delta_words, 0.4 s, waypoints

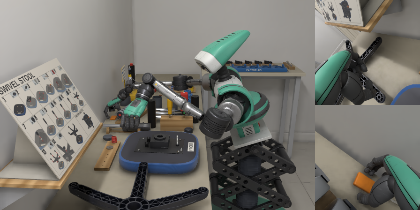R -301 762 2024, -2 100 0, -100 -2 8, 52, tips 15 14 124, 23 80 125, 6 80 125, -10 41 66, -21 39 60. L -123 544 1284, -6 100 2, 59 2 81, 11, tips 18 -29 106, 17 -65 108, 7 -43 74, -10 -40 66, -21 -39 59. Base. Camera 777, -1 32 95, 100 2 0

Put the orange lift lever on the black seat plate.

R right 2 down 1 close 14t500507500i500492500m500492500r500500499l500500500 L right 0 close 1t500499501i500500500m499500499r500500500l500500500
